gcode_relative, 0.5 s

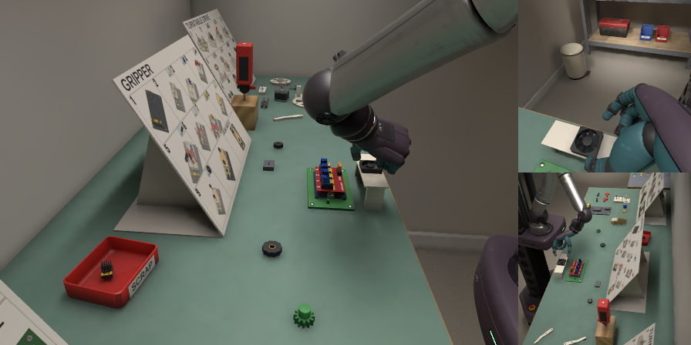R 319 -220 941, 12 -60 -79, -98 -20 0, 34, tips 15 13 125, 15 81 125, 6 44 74, -10 41 66, -21 39 60. Base. Camera 350 495 1259, 24 -85 -46, -96 -27 1

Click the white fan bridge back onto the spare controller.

G91 G1 X2.3 Y-16.3 Z-14.9 A1.0 B0.2 C0.2 S33.7
